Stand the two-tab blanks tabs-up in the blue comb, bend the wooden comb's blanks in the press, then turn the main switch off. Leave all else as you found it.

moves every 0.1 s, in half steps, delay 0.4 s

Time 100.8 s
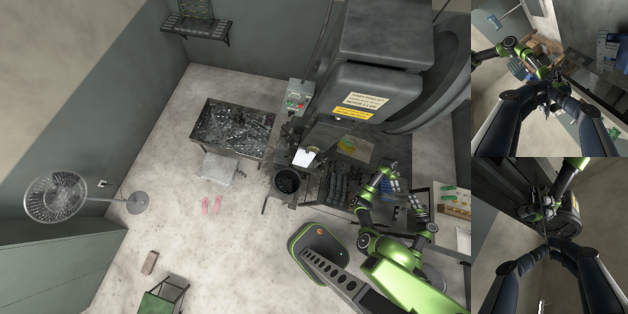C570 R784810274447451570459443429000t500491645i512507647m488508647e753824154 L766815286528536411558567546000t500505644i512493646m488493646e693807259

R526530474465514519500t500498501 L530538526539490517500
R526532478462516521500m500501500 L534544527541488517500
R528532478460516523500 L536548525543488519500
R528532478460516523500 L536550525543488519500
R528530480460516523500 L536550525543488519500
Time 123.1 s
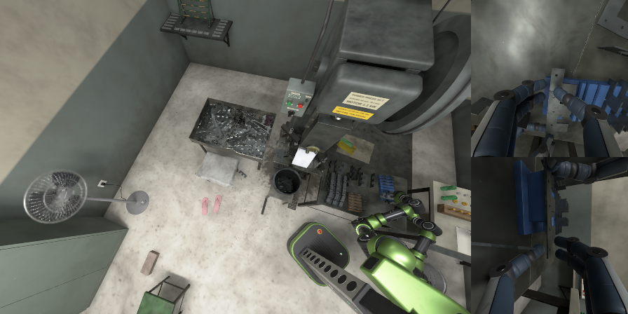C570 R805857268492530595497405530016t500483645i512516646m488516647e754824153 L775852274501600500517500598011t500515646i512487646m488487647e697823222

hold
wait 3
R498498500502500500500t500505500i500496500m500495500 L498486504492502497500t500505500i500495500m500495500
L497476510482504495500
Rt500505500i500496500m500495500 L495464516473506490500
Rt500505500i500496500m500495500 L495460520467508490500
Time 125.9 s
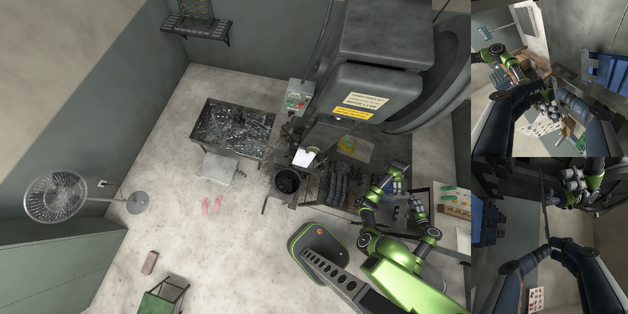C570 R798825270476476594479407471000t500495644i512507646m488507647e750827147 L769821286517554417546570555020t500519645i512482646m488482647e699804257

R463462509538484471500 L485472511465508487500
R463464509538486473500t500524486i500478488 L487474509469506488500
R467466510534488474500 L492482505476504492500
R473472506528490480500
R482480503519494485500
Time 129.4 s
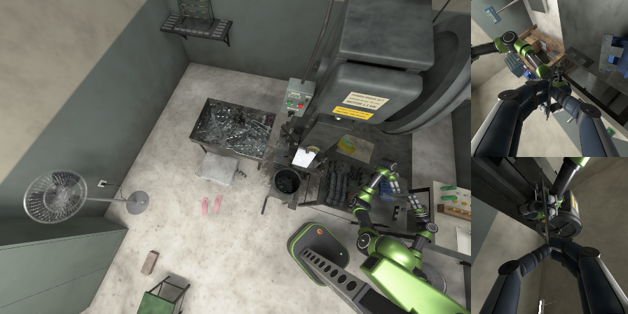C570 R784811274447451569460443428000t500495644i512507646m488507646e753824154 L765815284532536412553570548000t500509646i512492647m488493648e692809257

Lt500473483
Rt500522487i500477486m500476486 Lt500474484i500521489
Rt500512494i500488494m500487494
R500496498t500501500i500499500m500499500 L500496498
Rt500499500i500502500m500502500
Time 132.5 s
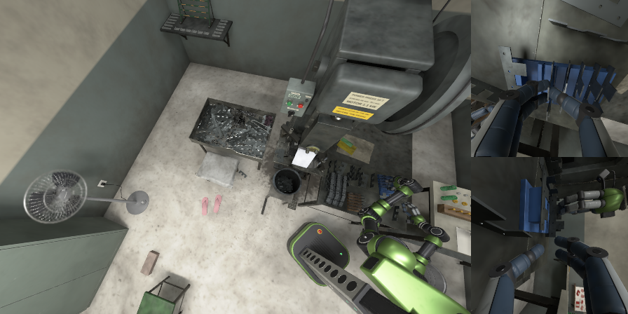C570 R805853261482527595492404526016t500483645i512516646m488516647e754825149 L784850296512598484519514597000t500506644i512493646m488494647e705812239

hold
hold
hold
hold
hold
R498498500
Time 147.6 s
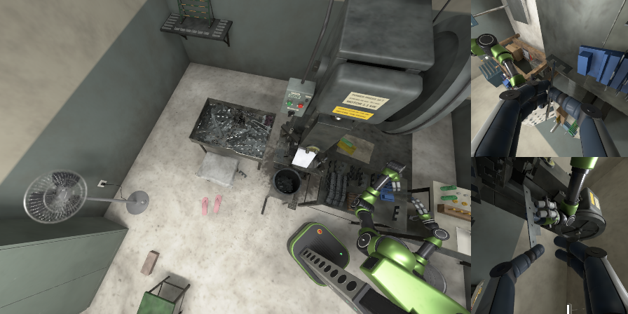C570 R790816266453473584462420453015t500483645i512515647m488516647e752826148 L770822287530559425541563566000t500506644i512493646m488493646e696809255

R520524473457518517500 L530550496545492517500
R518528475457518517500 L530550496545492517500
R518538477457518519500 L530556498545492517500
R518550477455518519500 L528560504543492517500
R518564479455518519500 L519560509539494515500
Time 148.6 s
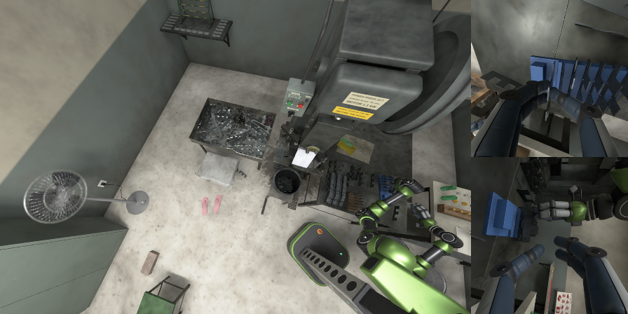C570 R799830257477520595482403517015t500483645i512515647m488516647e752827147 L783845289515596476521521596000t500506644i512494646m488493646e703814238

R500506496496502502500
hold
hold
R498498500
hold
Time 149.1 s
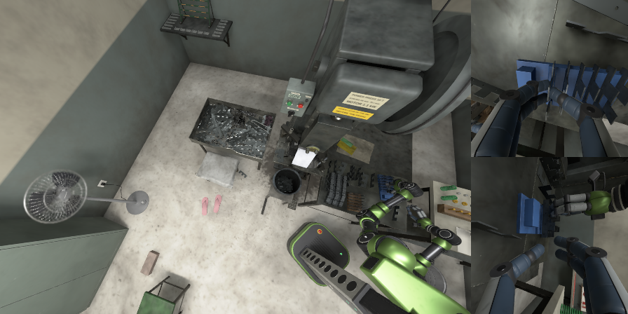C570 R802841255483538591492407537015t500483645i512515647m488516647e753826148 L783850291512598484519513597000t500506644i512494646m488493646e704815236

hold
hold
hold
R498498500 L498498502
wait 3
R500498500
hold
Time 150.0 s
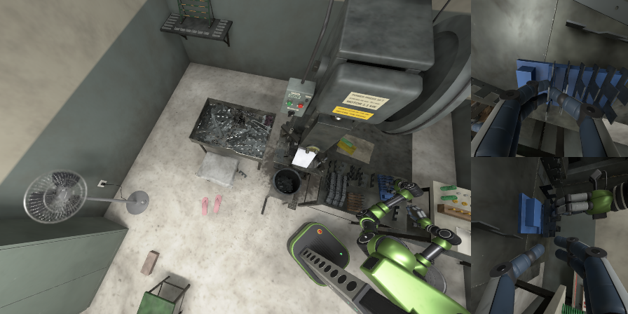C570 R802841255483538591493408538015t500483645i512515647m488516647e753826149 L783850291512598484519513597000t500506644i512494646m488493646e704815236

hold
L500498498
L502502496502498498500
L502504496
L502508496
L500510498
L498512498
L498514500
L498514500
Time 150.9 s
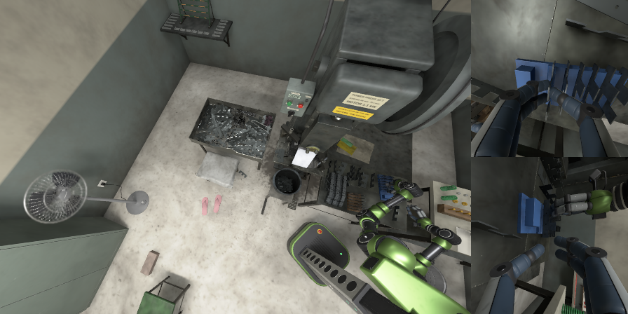C570 R802841255483538591493408538015t500483645i512515647m488516647e753826149 L784851291512598485518513597000t500506644i512494646m488493646e703815236

L498514500
hold
L498504498
Lt500478487i500521488m500522488
hold
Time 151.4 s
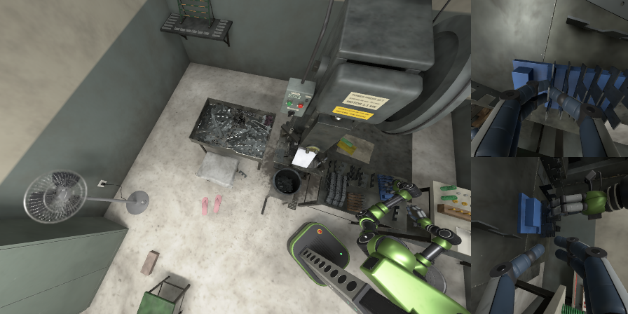C570 R802841255483538591493408538015t500483645i512515647m488516647e753826149 L784854291512598485518513598000t500506644i512494646m488493646e703815235

hold
Rt500502499i500498499m500498499 Lt500487494i500512494m500512494
R498496500t500505498i500496498m500496498 L498502500t500499500i500501500m500501500
Rt500502500i500498500m500498500 Lt500501500i500499500m500499500
R498496500500496498500t500504499i500497499m500497499 L498496500t500503500i500498500m500498500
R496496500501488492500t500507497i500495498m500495498 L498480498t500504499i500497499m500497499
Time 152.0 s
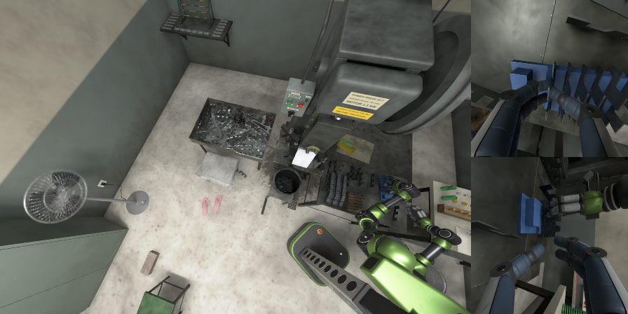C570 R802841255483538591493408537015t500483645i512515647m488516647e753826149 L784855291513598485518512598000t500506644i512494645m488493646e703815235

R496494500501478486500t500498501i500501501m500501501 L494458496t500504500
R494490502502468478500 L486432495i500498500
R492488501502460474500 L475410492t500502501i500498501
R492488501502458472500 L458394495500498498500t500502501i500498501m500498501
R492488501502456470500i500501500 L440388500500494494500t500503501i500498501
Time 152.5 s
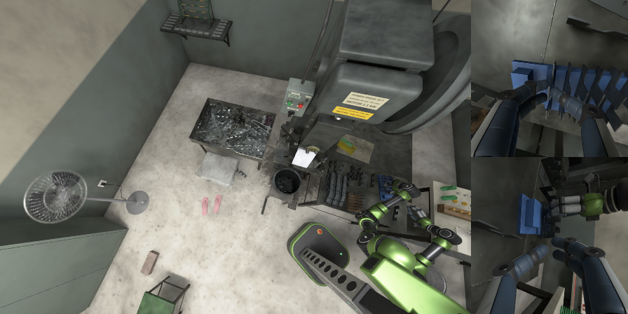C570 R801841255481538590489408537003t500490643i512510645m488511645e754825149 L784854291512598485518512598002t500510644i512490646m488490646e703816235

R492488501502456470500 L413390510499488488500m500498501
R490488503502454470500 L388396520499482482500t500502501
R490488503502456470500 L361408530500474474500i500499500
R490488503502456470500 L343418539500468468500
R492486503502456470500 L333426542501464464500
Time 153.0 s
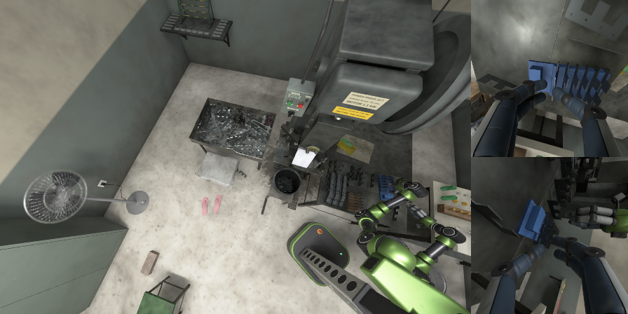C570 R800839255464542583464411529012t500485645i512514647m488514647e756823152 L777835290515598486517511598008t500513645i512488646m488488646e702816236

R492486503502456470500 L328428544501464462500
R492488503502456470500 L328430544501464462500
R490488503502454468500 L328430546501464462500
R490488503502454468500 L328430546501462462500
R488486503502454470500 L328430544501462462500
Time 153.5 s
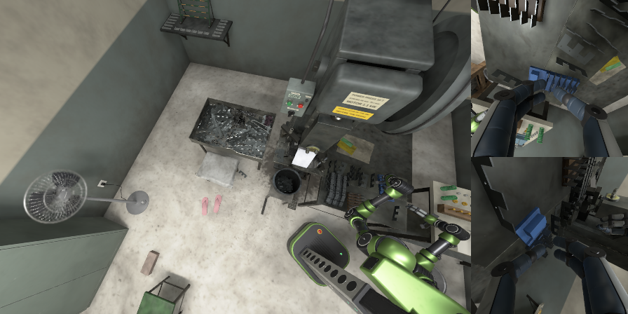C570 R798837256450550570440421513012t500485645i512514647m488514647e760820156 L749817297537593491499509600011t500515646i512487647m488487646e688822238

R484488501502456470500 L328430544501462462500
R478488500502456470500 L331430542501462462500
R464490499502456470500 L331430542501462462500
R450494500502456470500 L333430542503464462500
R434496499502456470500 L333430542503464462500
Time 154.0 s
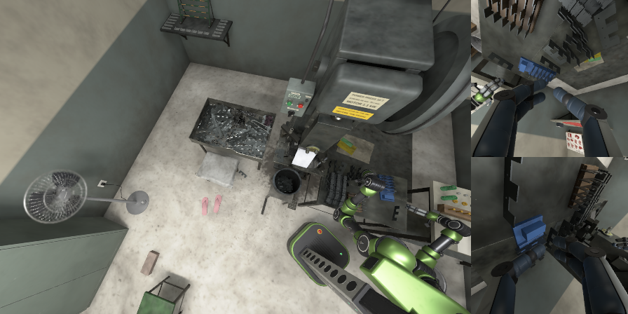C570 R795835256441561554424436490012t500485645i512514647m488514647e762817161 L716803307561579505477512596011t500515646i512487647m488487646e670826239

R418498498502456470500 L333430542503462462500
R408498495502454470500 L333430542501462462500
R400500495502454470500 L333430542501462462500
R396502494502454472500 L335430542501462462500
R394502494502456472500 L335430542503462462500
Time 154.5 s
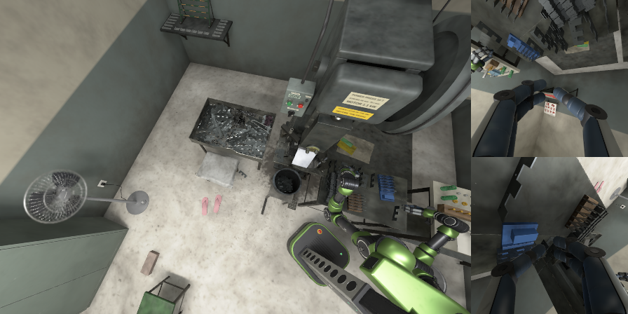C570 R787834256442573536419453464012t500485645i512514647m488514647e759816164 L682789317576560523457521588011t500515646i512487647m488487646e653826244

R394502494502456472500 L335430542503462460500
R394500494502456470500 L335430542503462460500
R394500494502454470500 L335430542503462460500
R392502494502454470500 L337430542503462462500
R392502494502454472500 L337430542503462462500
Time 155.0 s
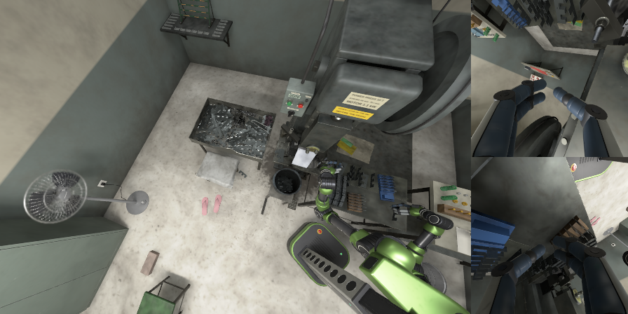C570 R767835256449584520426470439012t500485645i512514647m488514647e749820164 L649775327581539544443534575011t500515646i512487647m488487646e635821248

R392502494502456472500 L339430542501462462500
R392502494502456472500 L340426547501460460500
R392502494504454470500 L346424555501460460500
R392502492502454470500 L353420568503460460500
R396504492502456472500 L364416580503460460500
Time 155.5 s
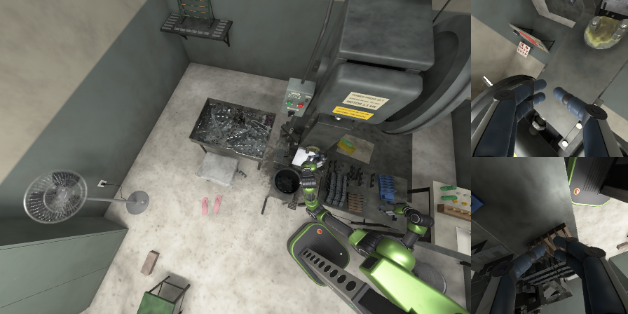C570 R745836255464593507444484418012t500485645i512514647m488514647e739823163 L616761337574517565437550560011t500515646i512487647m488487646e619813250

R410520494502462476500 L379412595503458460500
R428536495501470482500 L392410608501458460500
R454552495501480488500 L409406622501460460500
R474554496 L422404631501460460500
R488542497 L434404636503462462500
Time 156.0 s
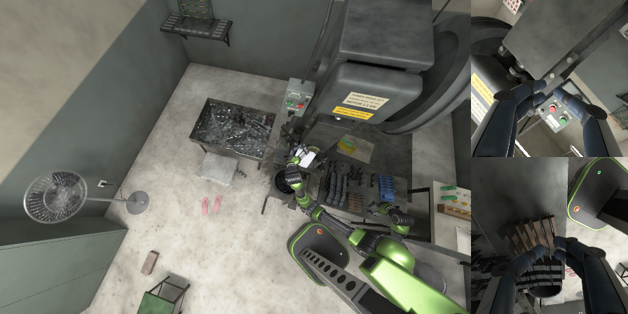C570 R724836254483598500470495405012t500485645i512514647m488514647e728824162 L585745350557498582440567544011t500515646i512487647m488487646e605801255

R496526498 L442408634503462464500
L451418619502466468500
L463434596500472474500
L478456559
L490476529
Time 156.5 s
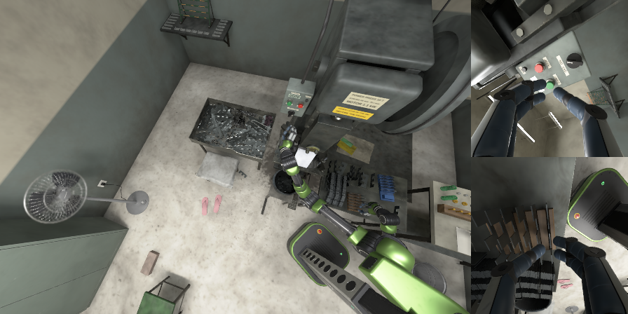C570 R717846253490599498481496402012t500485645i512514647m488514647e724826159 L567726376531485594451582530011t500515646i512487647m488487646e600781268

hold
hold
hold
hold
L502498496
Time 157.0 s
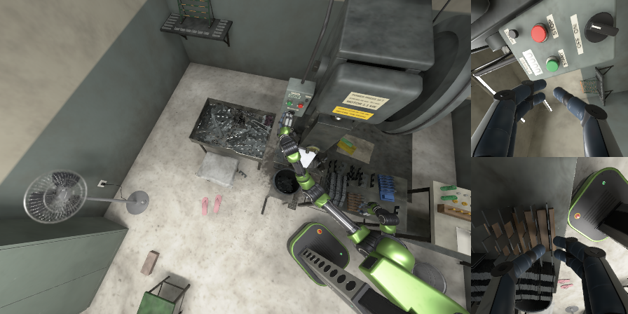C570 R717847253489599499481497402012t500485645i512514647m488514647e724826158 L560716392515481597459588523011t500515646i512487647m488487646e600762277

hold
R500498496
hold
hold
hold
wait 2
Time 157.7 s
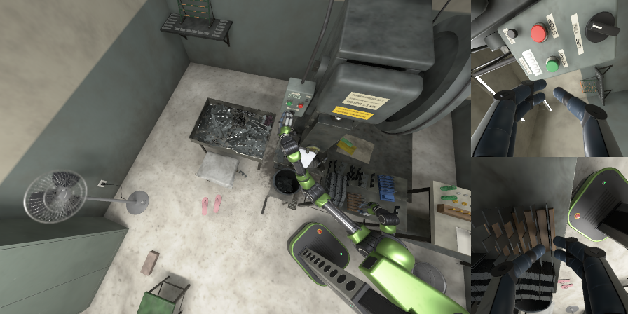C570 R717847253489599499481497402012t500485645i512514647m488514647e724826158 L560716392514481597459588523011t500515646i512487647m488487646e601762278

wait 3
R501508492502500500500 L507496511t500495500i500505500m500505500
R499518488 L512496527502500498500
R499526488 L519494539t500495500i500505500m500505500
R499528490 L519494543t500495500i500505500m500505500
R498524494 L521494544t500495500i500505500m500505500
R498522494 L519494541t500493497i500506498m500505498
R499520492 L516494533t500483491i500513494m500513494
R499518492 L512496525t500475484i500520489m500520489
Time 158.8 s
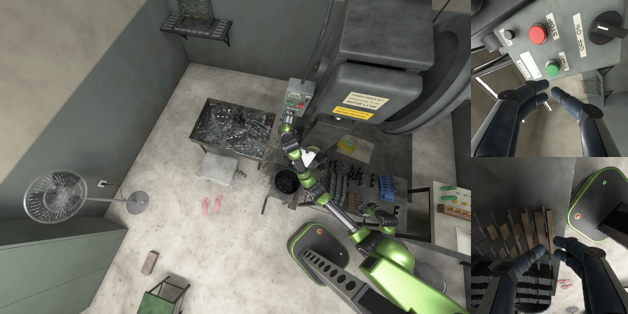C570 R717849252489599499481497402012t500485645i512514647m488514647e724827156 L562716397514481597459588524001t500510646i512491647m488492647e602760279

R499514492 L511496521t500482489i500515492m500515492
R498510494 L509498517t500490495i500509496m500509496
L507496517t500497499i500503499m500503499
L507498515t500503501i500498501m500499501
L507498513
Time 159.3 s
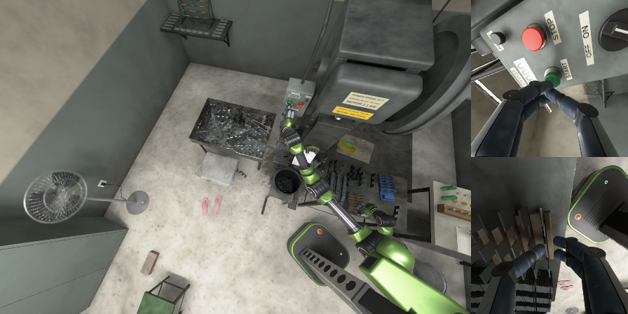C570 R717854251489599499481497402012t500485645i512514647m488514647e724828153 L565716405514481597459588524000t500501643i512498645m488498645e605754282

L504498504m500499500
Rt500501500 L497498486
L490498467
L484498449i500498501
L482496443
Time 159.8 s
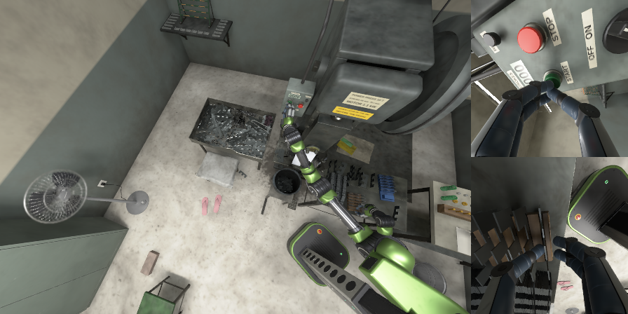C570 R716855251489599499481497402013t500484646i512514647m488514647e724828152 L566715407514481597459588524000t500505644i512498645m488496646e606750284

L485496453
L492496471
hold
Lm500501500
Rt500501499
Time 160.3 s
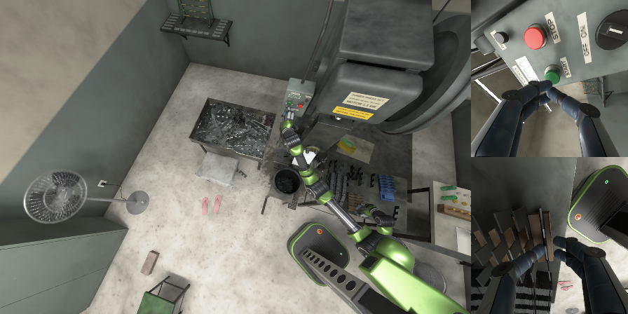C570 R716855251489599499481497402012t500485646i512514647m488514647e724828152 L564716401514481597459588523000t500504644i512496646m488496646e604756282

hold
hold
hold
L501496492
Rt500501500
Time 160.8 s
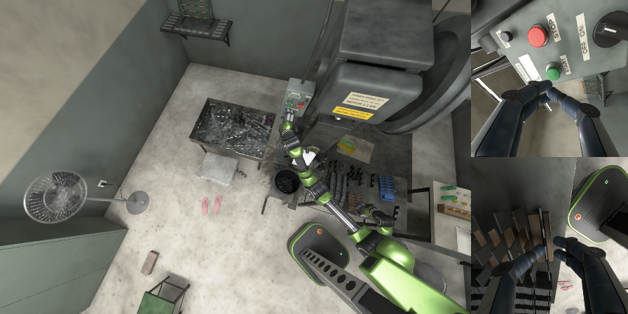C570 R716855251489599499481497402012t500485645i512514647m488514647e724828152 L563716399514481597459588524000t500504644i512496646m488496646e603758280

hold
Li500501500
hold
hold
hold
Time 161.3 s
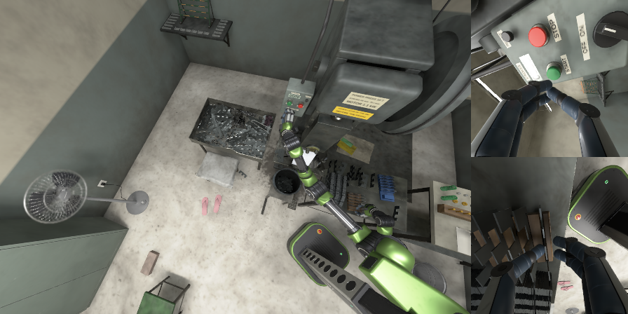C570 R716855251489599499481497402012t500485645i512514647m488514647e724828152 L563716398514481597459588524000t500504644i512496646m488496646e603758280

R500500500t500500501i500495500m500495500 L494502466i500499500
Rt500499500 L493510435502502500500t500506501i500495500m500495500
R500498502i500495500m500494500 L503526408504508498500t500513502i500489501m500489501
R500498502t500499500i500495500m500494500 L519540397506516498500t500515502i500487501m500486501
R502498504i500495500m500495500 L544554397508526497500
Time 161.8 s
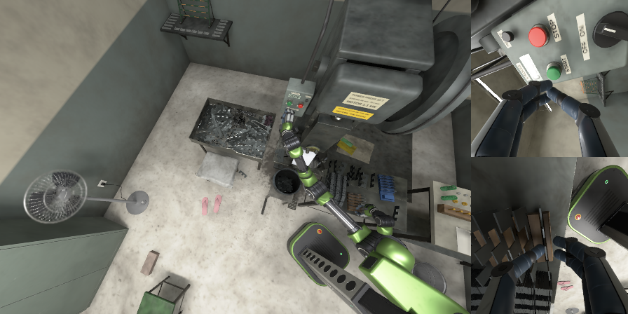C570 R716855251489599499481497402012t500485645i512514647m488514647e724828152 L563716398514481597459588524000t500504644i512496646m488496646e603758280

Rt500503499i500497499m500497499 L561564400510534495500t500505500i500494500
R502500502t500512496i500491496m500491496 L573570403512540495500
Rt500521490i500484492m500484492 L579574405514542495500i500499500
Rt500526485i500480489m500479488 L579574403514542495500
R500496498t500524486 L581574404514542495500t500499500
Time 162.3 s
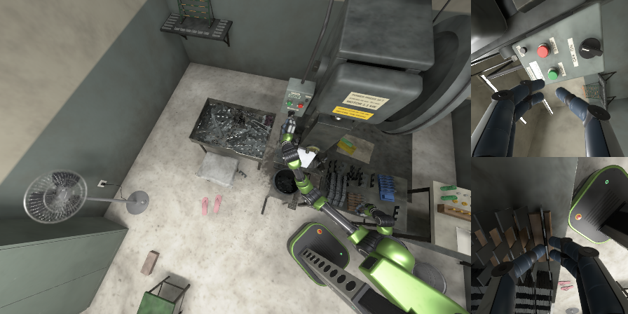C570 R716855251489599499481497402003t500486645i512506647m488506647e724828153 L567722381522477595463588529019t500519646i512483647m488483647e601774273

R500482498m500479488 L579572403514544495500
R500466498i500480489 L581572406514544495500
R500450498 L581574408515544493500
R496436500500502500500 L579574407515544493500
R485424515495506510500 L579574407515542493500
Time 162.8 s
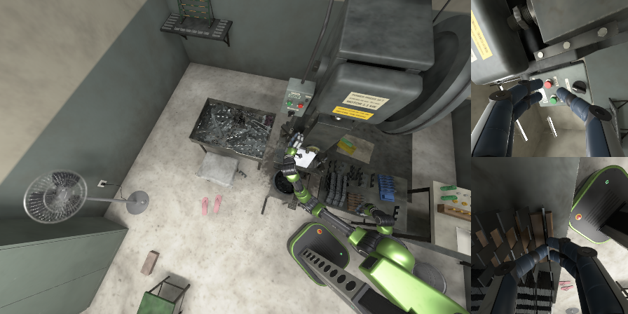C570 R717855252489599499481497402000t500491643i512504645m488504646e724828153 L582737362545468584476586545021t500519645i512482647m488482647e604795261

R472412532491512519500 L579572405514542495500
R458406547486516531500 L581574408514542495500
R450404557481520537500 L581574408514544495500
R448404560481520539500 L581574408515544493500
R445404562481522539500 L581574408515544493500
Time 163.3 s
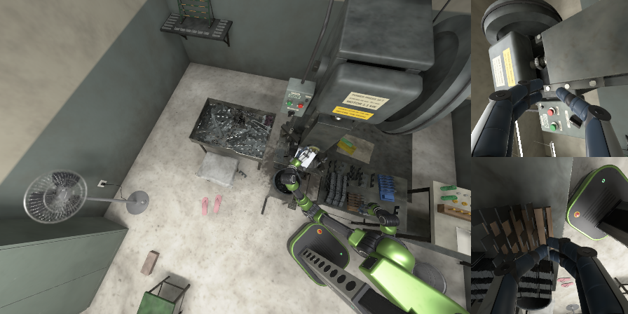C570 R715844253487599499479496402000t500491643i512504645m488504646e724826157 L599752344565459565495582557020t500519645i512482647m488482647e611810249

R446404560481522541500 L581574408515542493500
R446406560481522541500 L581574408514542495500
R446406560481522541500 L581574408514542495500
R444406560481522541500 L583574408514542495500
R443406562481522541500 L583572408514542495500
